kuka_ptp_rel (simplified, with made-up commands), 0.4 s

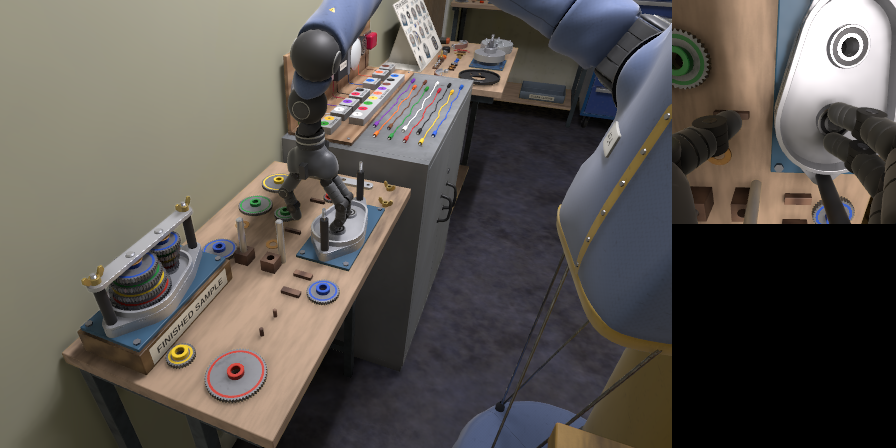R joints 116 28 -124 115 -62 14 4, 674 -118 55, -4 1 -100, -98 20 4, 77, tips 0 -50 176, 15 49 177, -15 49 177. Torso joints 645. Base. Camera 468 725 656, 15 -80 -58, -98 -19 0

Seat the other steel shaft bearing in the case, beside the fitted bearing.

PTP_REL {A1 0.29, A2 0.11, A3 0.13, A4 0.10, A5 -0.18, A6 0.28, A7 0.01}
GRIP(78.8)
SET_index({index_x 0.0, index_y 0.7, index_z 1.0})
SET_middle({middle_x 0.0, middle_y 1.4, middle_z 2.2})
